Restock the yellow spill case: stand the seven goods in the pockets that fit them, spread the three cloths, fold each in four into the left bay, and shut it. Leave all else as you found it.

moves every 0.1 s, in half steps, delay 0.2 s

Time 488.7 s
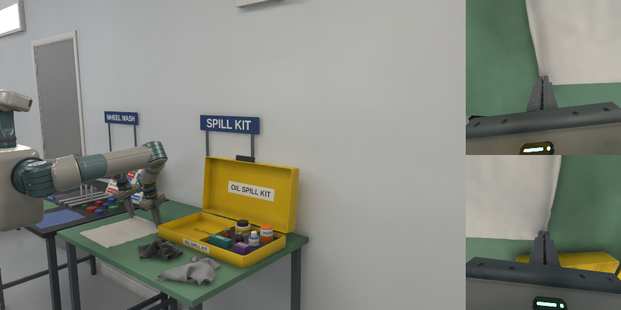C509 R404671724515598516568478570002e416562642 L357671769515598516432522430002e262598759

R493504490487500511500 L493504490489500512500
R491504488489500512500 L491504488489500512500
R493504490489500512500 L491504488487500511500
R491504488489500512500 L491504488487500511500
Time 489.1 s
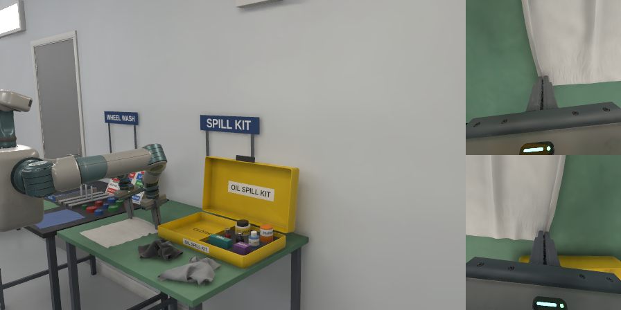C509 R403672723509599509569487571002e416565643 L356672768509599510431513429002e265597758

R493506490488500509500 L494504491488500509500
R495506494491500508500 L495504494491500508500
R496506495492500507500 L498504496492500507500
R500504497494500505500 L500504497495500506500
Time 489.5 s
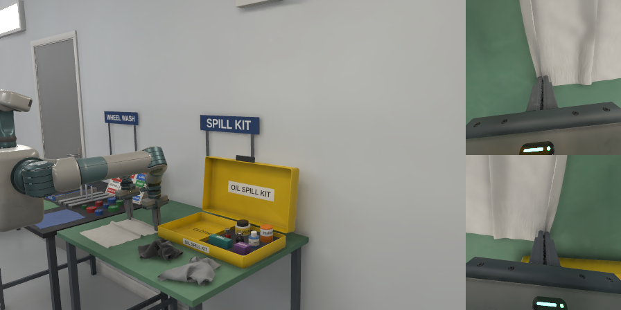C509 R402673722503600503569496572002e415568644 L355673767503600503431504428002e268597758

L500504497
hold
hold
hold
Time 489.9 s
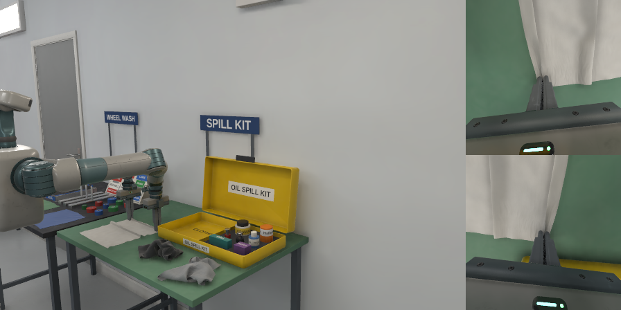C509 R402674722500600500570500572002e414570645 L355674767500600500431500428002e270598757

R502504501500500500512 L503500502500500500511
R506504505500500500519 L507500508500500500518
R513502509 L512500511
R516502512500500500507 L513500512500500500508
R518502513 L515500513
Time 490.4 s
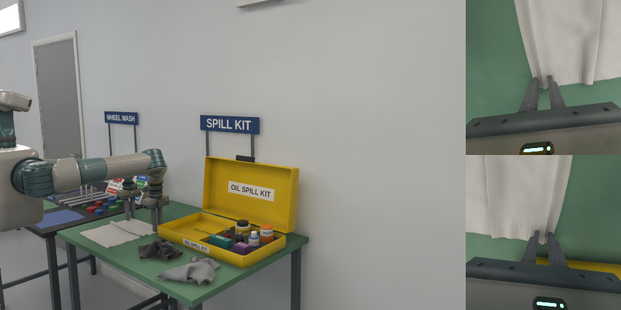C509 R402674722500600500570500572021e414570646 L355674767500600500431500428020e271598757

R517502515500500500507 L517500515500500500507
R517502515 L518500516
R517502517 L517500517
R518502516 L517500517
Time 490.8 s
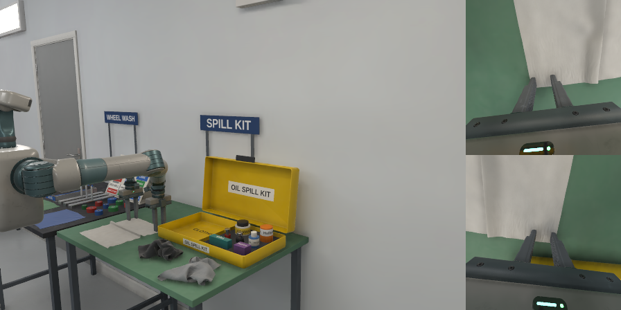C509 R404674725500600499570501572035e413572647 L358674769500600500431500428035e274598756

R517502515 L515500513
L510500510
hold
hold
